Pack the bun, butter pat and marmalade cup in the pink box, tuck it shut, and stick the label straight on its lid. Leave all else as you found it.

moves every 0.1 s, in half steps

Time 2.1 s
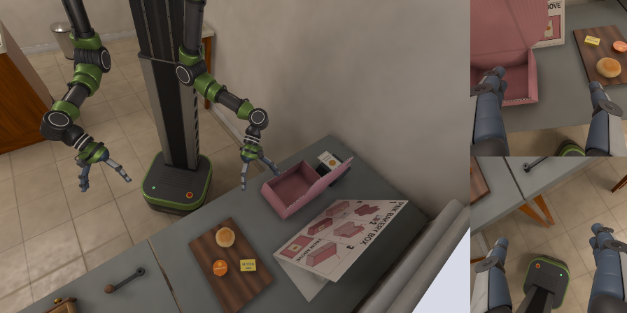C553 R405682348522585452403513479126t500425646i512574647m488574647e373630457 L546682361540565435410513458126t500575645i512426647m488426647e470629453

R498498502t500501500i500499500m500499500 L498498502t500499500i500501500m500501500
R483502505500504500500t500509500i500491500m500491500 L485496499500506500500t500491500i500509500m500509500
R455506509500508502500t500512500i500488500m500488500 L462494495498514502500t500488500i500512500m500512500
R422514515501514504500t500511500i500489500m500489500 L435492490496526503500t500489500i500511500m500511500
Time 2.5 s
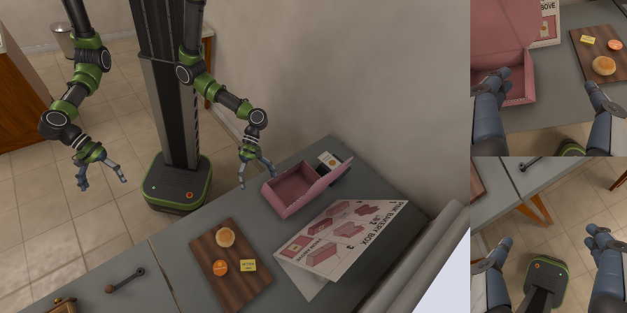C553 R400683349520585452403512482112t500435646i512563647m488563647e373630458 L543682360537565433408513462112t500565646i512436647m488436647e469629454

R394518519501520506500t500510499i500490499m500490499 L412490487497536505500t500489500i500511500m500511500
R378522522502524508500t500504500i500498500m500498500 L399490483497542505500t500489500i500511500m500511500
R372522523500524508500t500515501i500489501m500489501 L393488482495544507500t500489500i500511500m500511500
R370522524500524508500t500502500i500498500m500498500 L392488480495544507500t500489500i500511500m500511500
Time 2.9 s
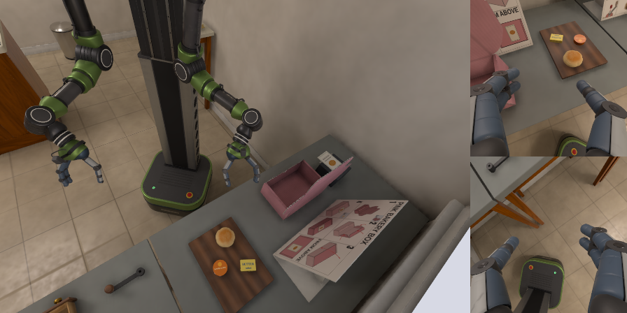C553 R380687352511586450401509494092t500446646i512555647m488555647e373630463 L525680357518564425402509484087t500553646i512449647m488449647e468628457

R370524524502524508500t500514501i500489501m500489501 L392490480495544507500t500489500i500511500m500511500
R370524524502524508500t500497499i500502499m500502499 L392490480495544507500t500489500i500511500m500511500
R372524521502522510500t500496499i500502499m500502499 L392490480495546507500t500489500i500511500m500511500
R370522524502522510500 L392488479497546507500t500489500i500512500m500512500
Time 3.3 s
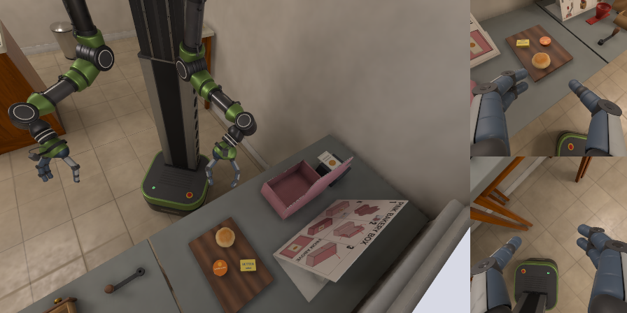C553 R357691356500587450400505508091t500446646i512554647m488554647e374630464 L506678353496562422401506510061t500540646i512461647m488461647e469628459

R370522524502522508500 L392488479497546507500t500488500i500512500m500512500
R372522523502524508500 L392488479495544507500t500488500i500512500m500512500
R372524523502524508500 L392488480495544507500t500496499i500503499m500503499
R372522521502524508500 L394490480495544507500t500486496i500511497m500511497
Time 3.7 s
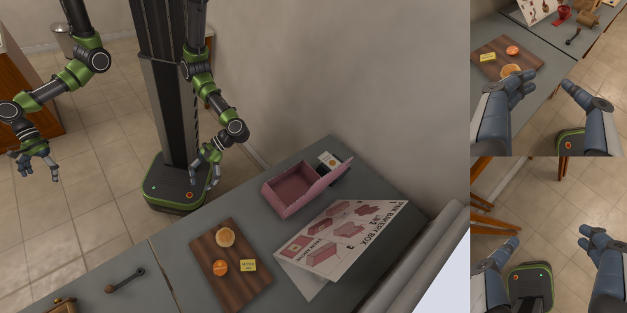C553 R338695359492587451402502519094t500444645i512555646m488555646e372630461 L489677349476561424405503532039t500529646i512472647m488472647e474629458

R370522522502524508500 L394488480497546507500t500497499i500502499m500502499
R384520521502522508500 L407490482497540507500t500487496i500510498m500510498
R404516519502520508500 L422490485497534507500t500502502i500501502m500501502
R438510514501514506500 L447494492497522505500t500493499i500505500m500505500
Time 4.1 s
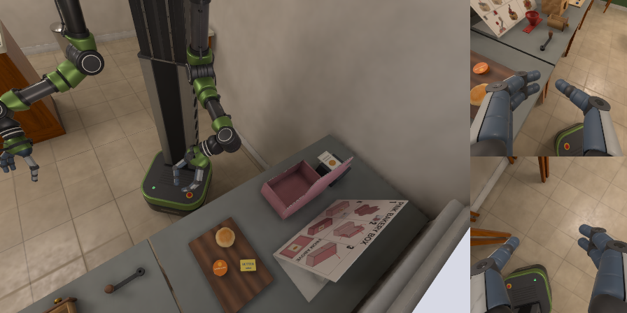C553 R315699363481587454406497533094t500444645i512555646m488555646e367630456 L470675346455558432417500555024t500520644i512479646m488479646e478630454

R467504509 L473496497t500485495i500512497m500512497
Lt500504501i500498500m500498500
hold
hold
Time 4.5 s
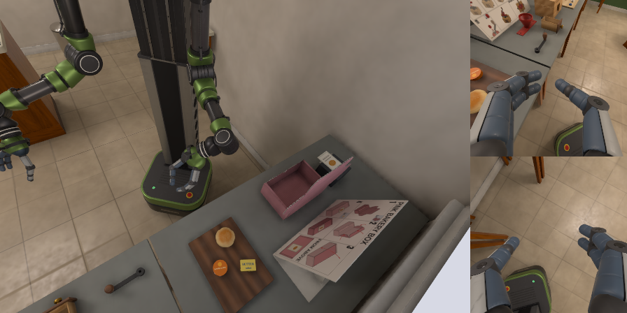C553 R313699364479587454406496535094t500444645i512555646m488555646e366630456 L468675346453557433418500558025t500521645i512479646m488479646e479630453

Li500496501m500496501
hold
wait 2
L503498504
hold
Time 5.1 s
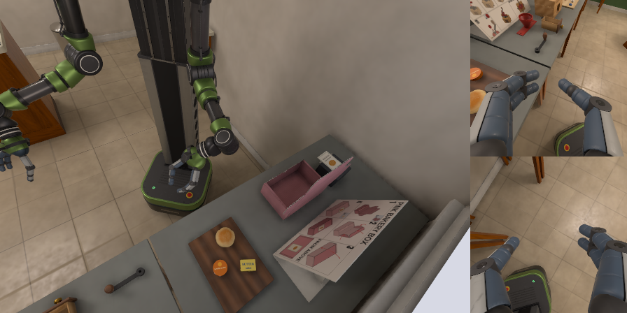C553 R313699364479587454406496535094t500444645i512555646m488555646e366630456 L468675345453557433418500558030t500524645i512477646m488477646e479630453

hold
R502498502
hold
hold
R500498502 B500501501
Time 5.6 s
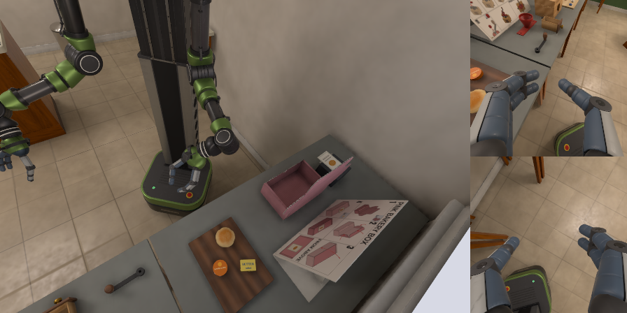C553 R313699364479587454406496535094t500444645i512555646m488555646e366630456 L468675346453557433418500558030t500524645i512477646m488477646e479630453

B501505507
B502513517
B503523529
B504533540
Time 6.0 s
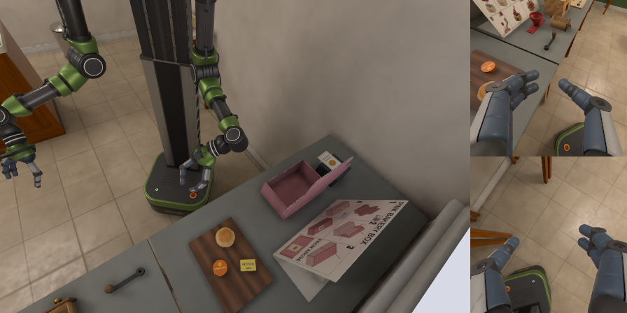C553 R325700355483587453404497529094t500444645i512555646m488555646e372630451 L482674346457557430415501553030t500524645i512477646m488477646e485630453

B505541550
B506548558
B506553566
B506558572
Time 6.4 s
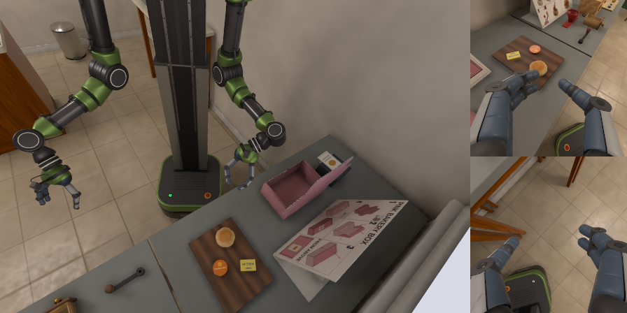C553 R371699332491587451401496511094t500444645i512555646m488555646e396630437 L526675352470557424407500536030t500524645i512477646m488477646e507630458

L497498505500502500500 B505561576
B505563578
B505564579
B506563579
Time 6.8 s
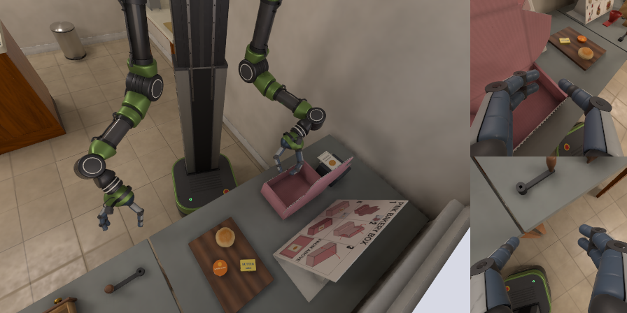C553 R424699318501587450400496491094t500444645i512555646m488555646e432630424 L571675369486557419402500517030t500524645i512477646m488477646e535630470

B506560576
B506556570
B505551563
B505545556
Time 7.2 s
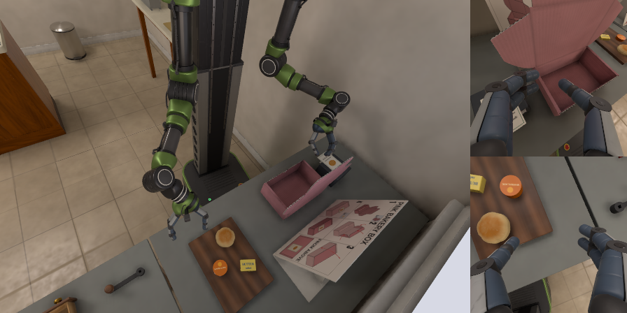C553 R487699314512587452405496468094t500444645i512555646m488555646e466630420 L619675398505557418400500494030t500524645i512477646m488477646e557630486

B504538547
B504529536
B503520525
B502510514
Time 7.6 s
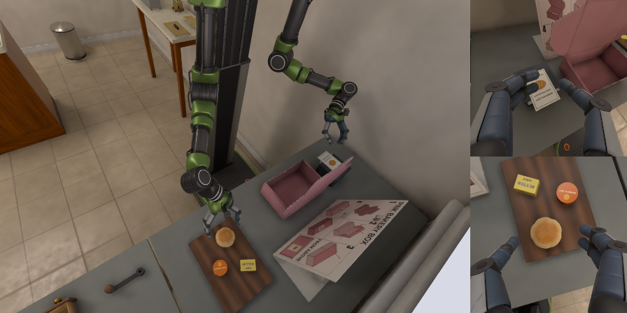C553 R514699318517587453409496459094t500444645i512555646m488555646e485630420 L636675415513557419401500484030t500524645i512477646m488477646e568630497

hold
hold
hold
hold
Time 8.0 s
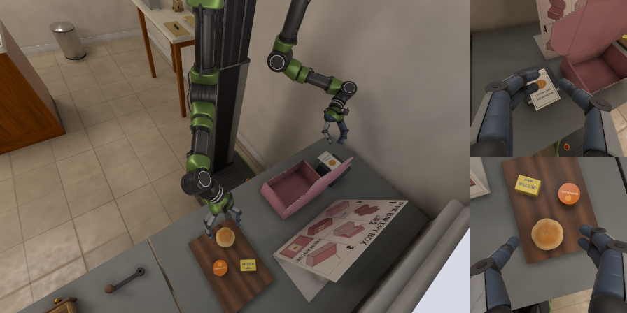C553 R513699317518587453409496459094t500444645i512555646m488555646e486630420 L635674414513557419401500484030t500524645i512477646m488477646e568630498

hold
hold
R502518500
R501540494500498500500
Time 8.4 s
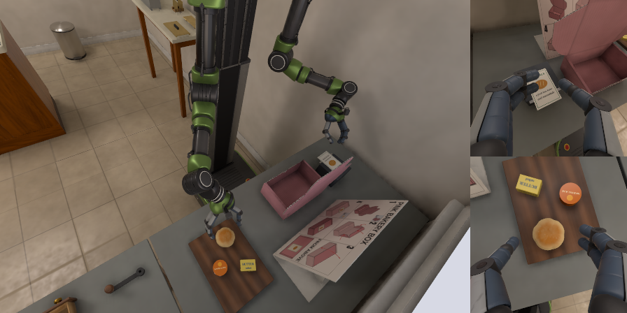C553 R514701317517587453409496459094t500444645i512555646m488555646e486630420 L636675414513557419401500484030t500524645i512477646m488477646e569630498

R500556490
R502560487
R502556489
R504546491
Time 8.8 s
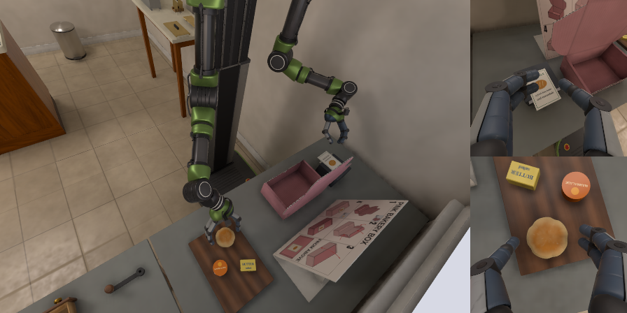C553 R514711315518587453409496458094t500444645i512555646m488555646e486629414 L636675414513557419401500484030t500524645i512477646m488477646e569630498

R503530495
hold
hold
hold
hold
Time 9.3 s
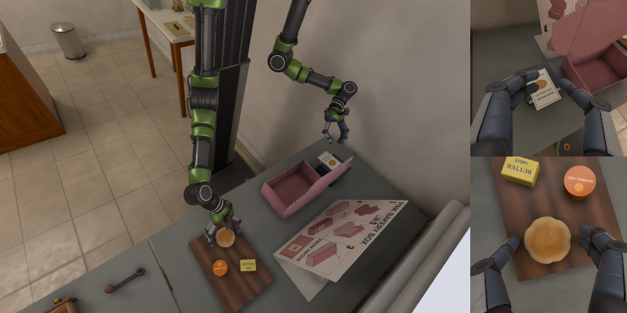C553 R514714314518587453409496458094t500444645i512555646m488555646e486628411 L636675414513557419401500484030t500524645i512477646m488477646e569630498

hold
Rt500504500i500495500m500495500
Rt500512500i500488500m500488500
Rt500512500i500488500m500488500
Rt500512500i500488500m500488500
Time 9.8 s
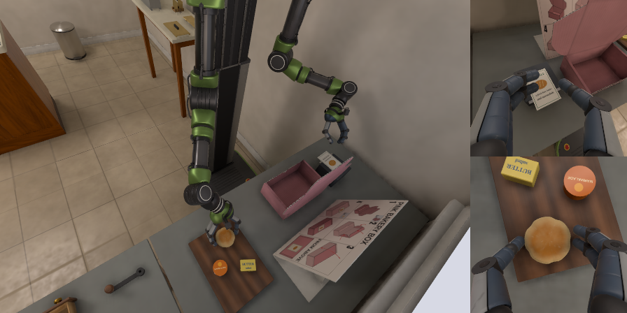C553 R514714314518587453409496458076t500453645i512546646m488546646e486628411 L636675414513557419401500484030t500524645i512477646m488477646e569630498

Rt500503500i500499500m500499500
Rt500504500i500497500m500497500
R500494502t500504500i500497500m500497500
R506472509500496500500
R516448519500492500500i500497500m500496500
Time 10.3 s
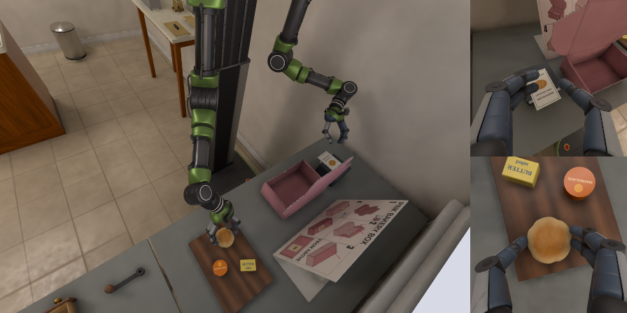C553 R515713315518587453410496458063t500460646i512540646m488540647e486628412 L636675414513557419401500484030t500524645i512477646m488477646e569630498

R536434540500484500500t500503500i500497500m500496500
R556432558500476498500t500503500i500497500m500496500
R575442573502468498500t500503500m500496500
R588452576504464497500t500503500i500497500m500496500
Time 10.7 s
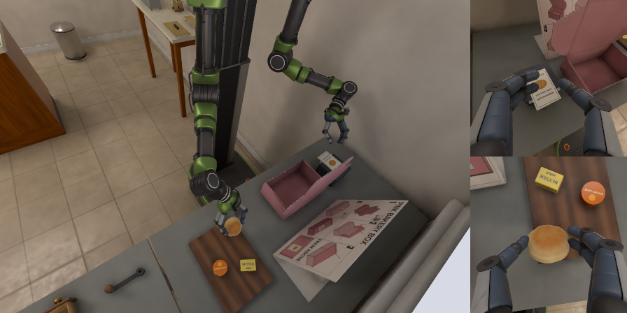C553 R523702323524587456415496447059t500462646i512537647m488538647e487630421 L636675414513557419401500484030t500524645i512477646m488477646e569630498

R598462574506462497500t500503500
R603468569507462496500t500504500i500497500m500496500
R608468562507464496500
R611468556508466498500t500504499m500496499
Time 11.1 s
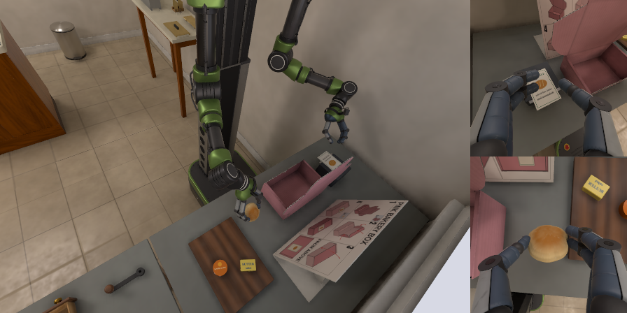C553 R541696335533588466429499430054t500464646i512534647m488536647e488630424 L636675414513557419401500484030t500524645i512477646m488477646e569630498

R612468553508466498500i500498500
R614470553508466498500
R611474558506466497500t500501500
R608476564502466498500m500498500
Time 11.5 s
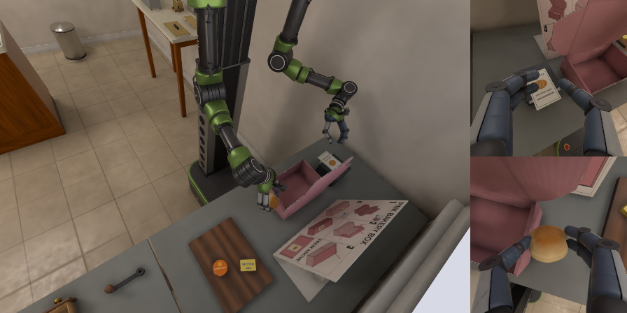C553 R561691344539589476444503417050t500466645i512532647m488534646e491629420 L636675414513557419401500484030t500524645i512477646m488477646e569630498

R604478573500464498500
R601482580498464498500
R596492585495462497500
R593504588493464497500
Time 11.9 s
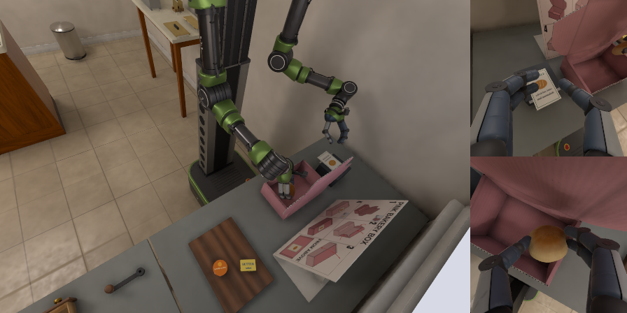C553 R579688357544588484463501407051t500466645i512532647m488534646e496629418 L636675414513557419401500484030t500524645i512477646m488477646e568630498

R590522584493464497500
R589540578493466497500
R583564567493470497500
R572582557495476497500
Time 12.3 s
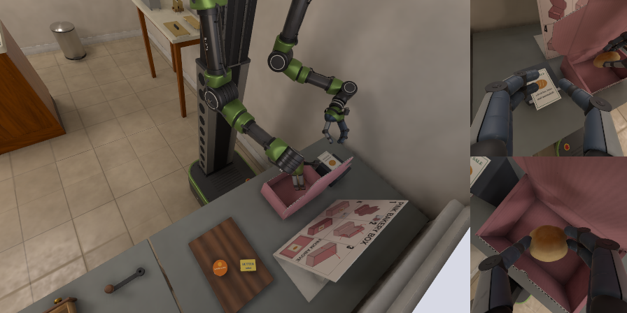C553 R595694370548587489482498402051t500466645i512532647m488534646e502628416 L636675414513557419401500484030t500524645i512477646m488477646e568630498

R559594541498482498500
R548596527498488498500
R533588514
R522572506
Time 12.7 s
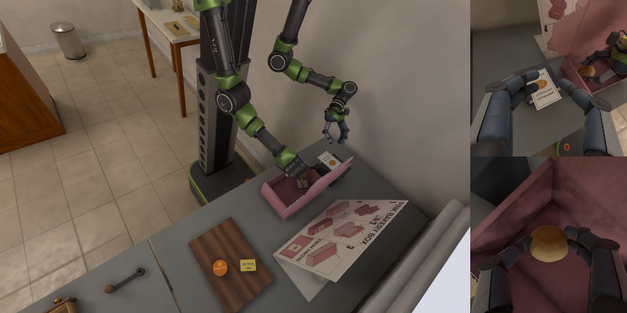C553 R604711376549587492491496401050t500466645i512532647m488534646e513624410 L636675414513557419401500484030t500524645i512477646m488477646e568630498

R511544502
R502520502
hold
R498500500
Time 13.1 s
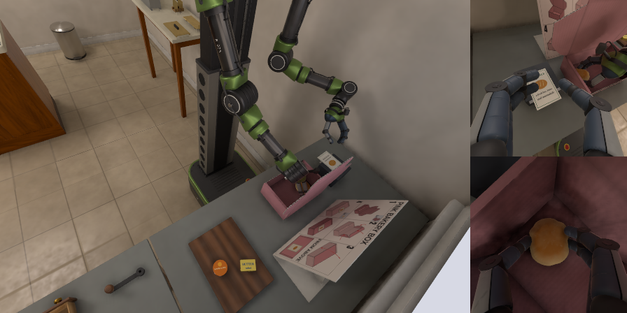C553 R606716376549587492491496400050t500466645i512532647m488534646e518622407 L636675414513557419401500484030t500524645i512477646m488477646e568630498

hold
hold
Rt500499500i500502500m500500501
Rt500494500i500507500m500505500
Rt500488500i500513500m500511500
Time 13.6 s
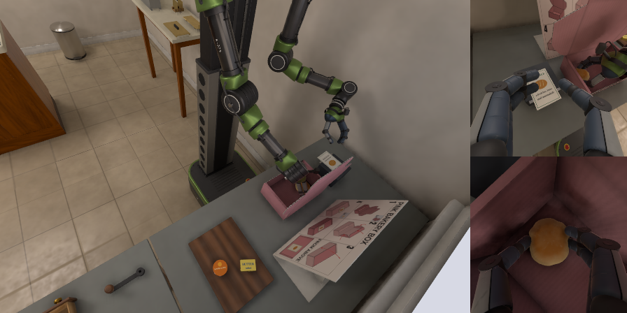C553 R606716376549587492491496401053t500464645i512534647m488535647e518621407 L636675414513557419401500484030t500524645i512477646m488477646e569630498

Rt500488500i500513500m500512500
Rt500491500m500511500
Rm500508500
Rm500503500
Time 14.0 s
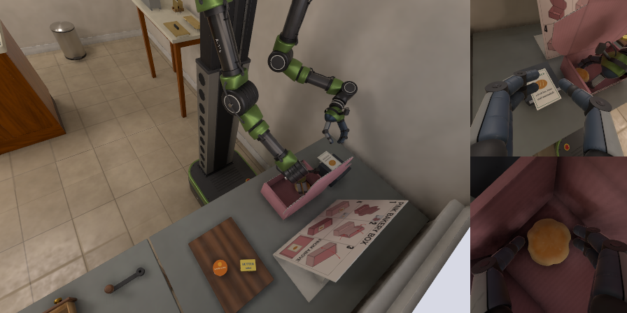C553 R606716376549587492491496400078t500452645i512546647m488548647e518621407 L636675414513557419401500484030t500524645i512477646m488477646e568630498

Rm500499500
R494488501
R490468500m500499500
R479442498500504500500
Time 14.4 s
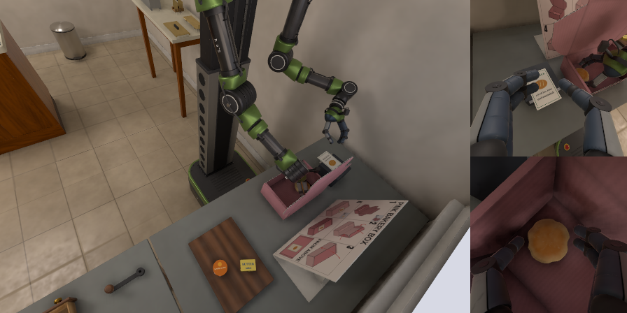C553 R605714376549587492491496401078t500452645i512547647m488547647e516622408 L636675414513557419401500484030t500524645i512477646m488477646e568630498

R466420494502508500500
R452406483502514500500
R436404466504524501500
R425414450505532503500
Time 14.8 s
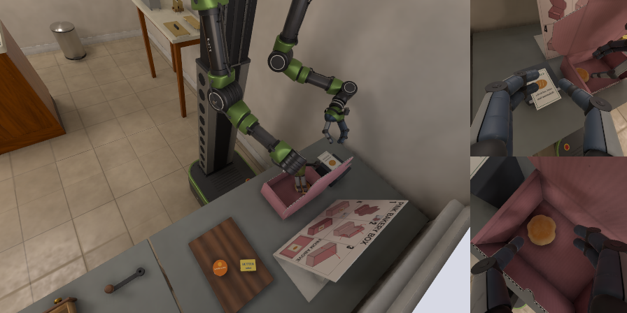C553 R597698372548587488481497402078t500452645i512547647m488547647e505627415 L636675415513557419401500484030t500524645i512477646m488477646e568630498

R418434437507540503500
R417454429507544503500
R418472426505546503500
R418486424505548503500
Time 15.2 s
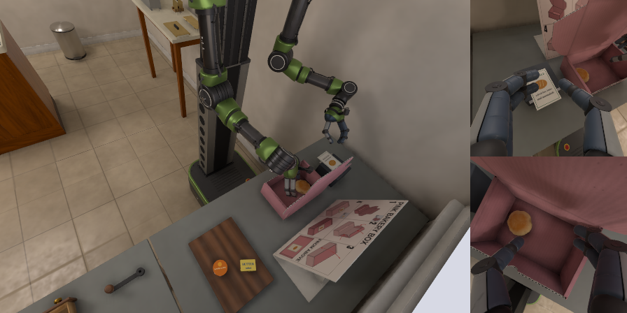C553 R583691360542589480457500410078t500452645i512547647m488547647e496629419 L636675414513557419401500484030t500524645i512477646m488477646e569630498

R420496424505548503500
R417502422505548503500
R414506423503546504500
R409508420501546504500
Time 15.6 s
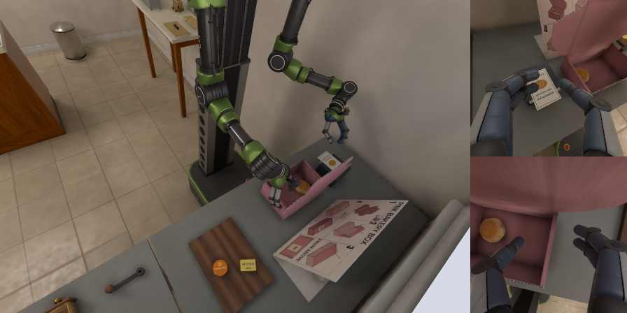C553 R568691346534590472434502425078t500452645i512547647m488547647e492629421 L636675414513557419401500484030t500524645i512477646m488477646e569630498

R403510419499546504500
R402508415497546505500
R405508411495544505500
R414506405495544505500
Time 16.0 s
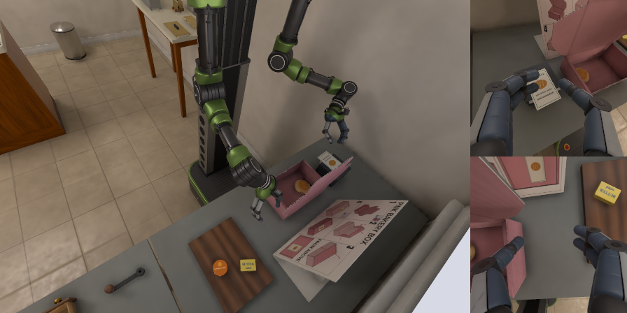C553 R554693333525590465418500443078t500452645i512547647m488547647e490630421 L636675414513557419401500484030t500524645i512477646m488477646e569630498

R429502396495546507500
R442502391495548507500
R454502389497548507500
R463506387499546506500
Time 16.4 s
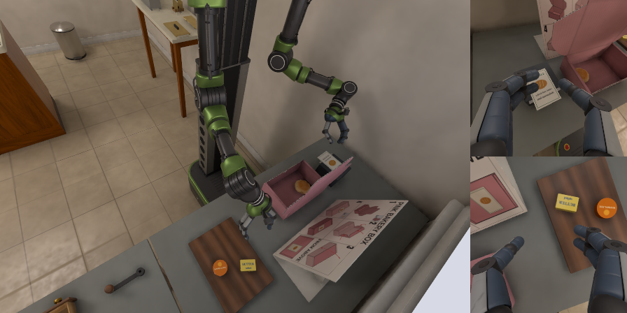C553 R542694312509590458405496470078t500452645i512547647m488547647e492628413 L636675414513557419401500484030t500524645i512477646m488477646e569630498

R469510386499546504500
R476518397499540504500
R482528418500532502500
R488528447500520502500
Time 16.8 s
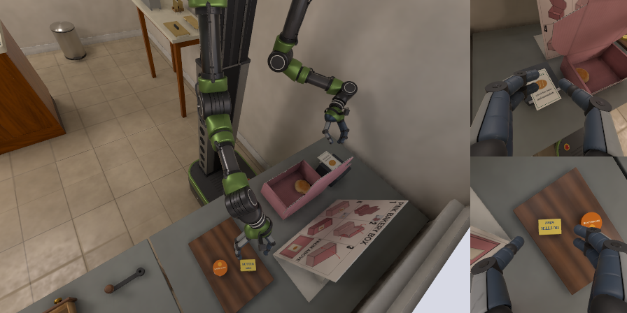C553 R537698295497591458400494492078t500452645i512547647m488547647e496624399 L636675414513557419401500484030t500524645i512477646m488477646e569630498

R495518474
R498506492498504500500
hold
hold
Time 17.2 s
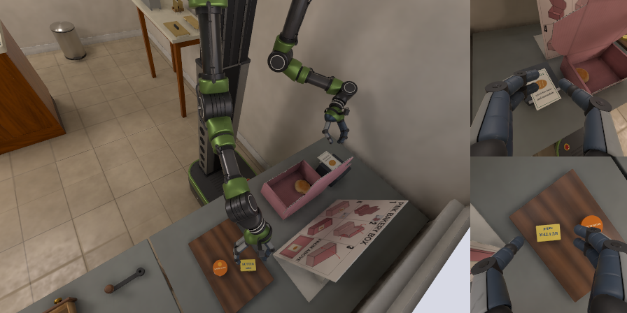C553 R537699293496590457400493496078t500452645i512547647m488547647e497623395 L636675414513557419401500484030t500524645i512477646m488477646e568630498

hold
R500520498
R501540496
R500556492
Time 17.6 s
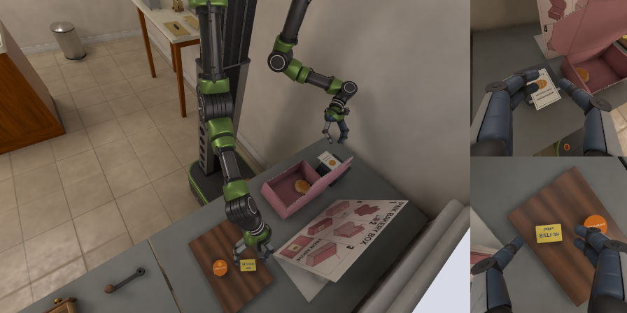C553 R537704292496590457400493495078t500452645i512547647m488547647e497622393 L636675414513557419401500484030t500524645i512477646m488477646e568630498

R500558490500498500500
R498554490
R498546492
R497530496
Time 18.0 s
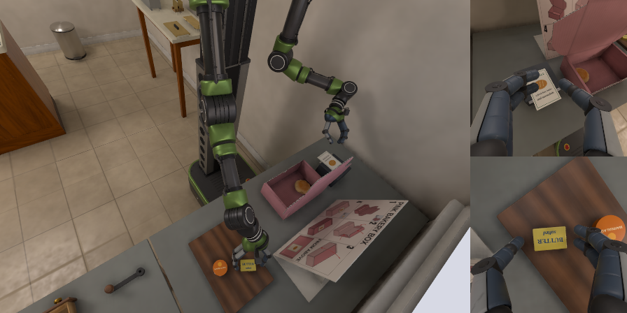C553 R537713290496590457400493495078t500452645i512547647m488547647e500617385 L636675414513557419401500484030t500524645i512477646m488477646e568630498

hold
hold
hold
hold
hold
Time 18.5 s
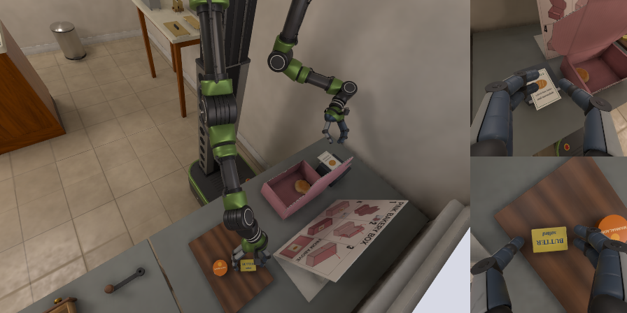C553 R537714290497590457400494495078t500452645i512547647m488547647e500616383 L636675414513557419401500484030t500524645i512477646m488477646e568630498

Rt500501500
Rt500505500i500496500m500496500
Rt500512500i500488500m500488500
Rt500512500i500488500
Rt500512500i500488500m500488500
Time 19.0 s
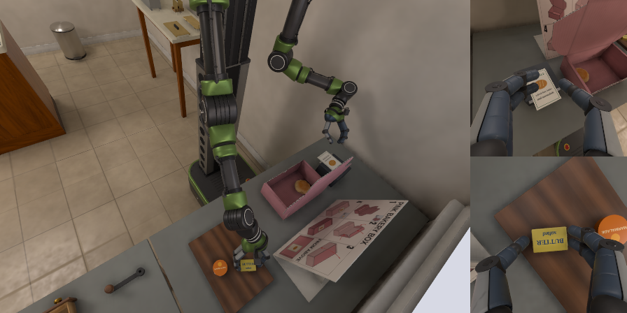C553 R537714290496590457400494495058t500462645i512537647m488537647e500616383 L636675414513557419401500484030t500524645i512477646m488477646e568630498

Rt500502500i500498500m500498500
Rt500505499i500496499m500495499
R501494504t500506499i500496499m500494499
R503472514500498500500
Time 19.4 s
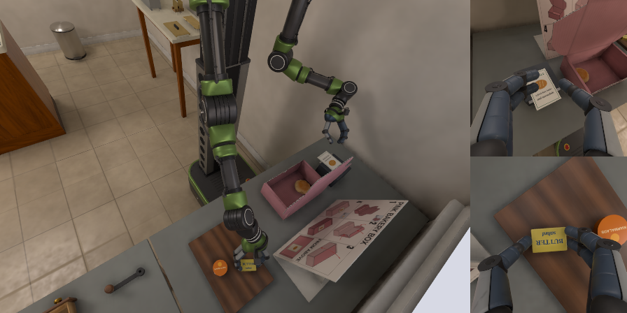C553 R537714290496590457400493494051t500466645i512532646m488535646e500616383 L636675414513557419401500484030t500524645i512477646m488477646e568630498

R506450531500492500500t500506499i500496500m500494499
R514444569502484498500t500506499i500497500m500493499
R522454604502474498500
R531470624502470498500i500497500m500492499
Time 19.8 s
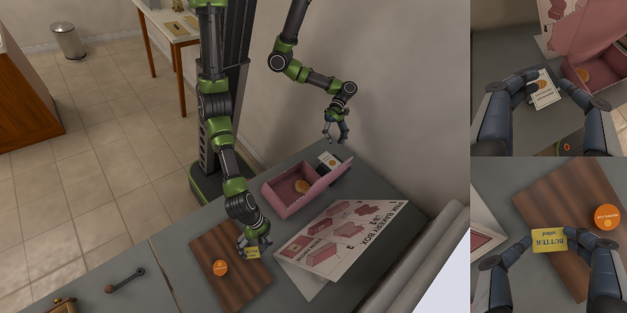C553 R540705302502591458401494484049t500467645i512530646m488535646e497624398 L636675414513557419401500484030t500524645i512477646m488477646e568630498

R538478631502468498500
R546476628502468498500
R551468624502468498500
R556456617500470498500
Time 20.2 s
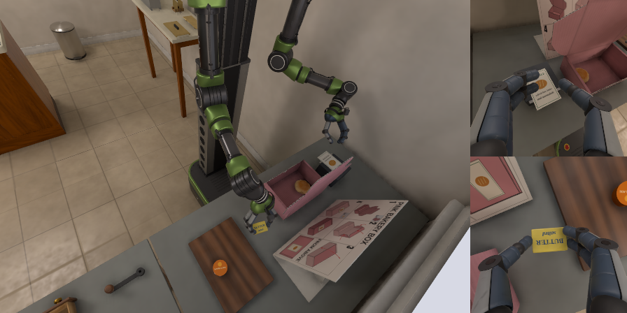C553 R547702321509591459405495468049t500466645i512530646m488535646e492629415 L636675414513557419401500484030t500524645i512477646m488477646e569630498

R561448614500472498500
R565446612498474498500
R566450609498474500500
R569458611500474500500
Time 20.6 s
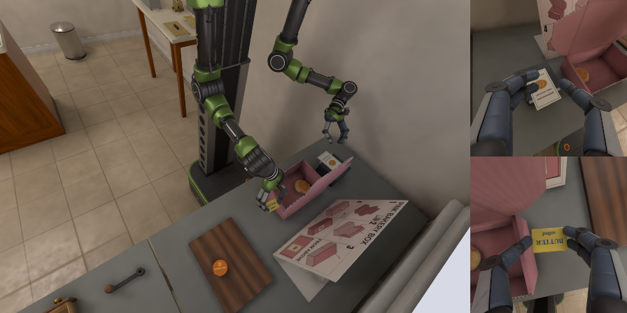C553 R560692342516590460412495452049t500466645i512530646m488535646e488630427 L636675414513557419401500484030t500524645i512477646m488477646e569630498

R571468610500472500500
R573488612500472500500
R574510608500472500500
R572544594500474502500
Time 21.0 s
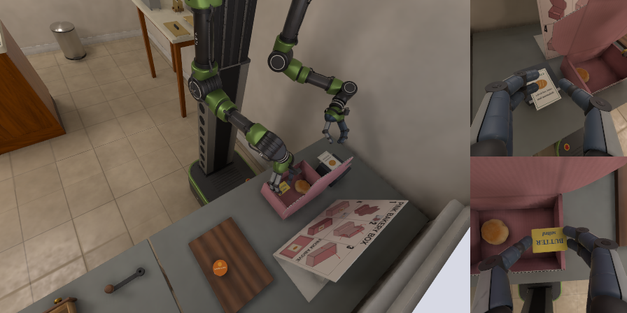C553 R573691361522590463421494439049t500466645i512530646m488535646e485630431 L636675414513557419401500484030t500524645i512477646m488477646e569630498

R566574575500478502500
R554600548500484500500
R542614524500488500500
R527606505
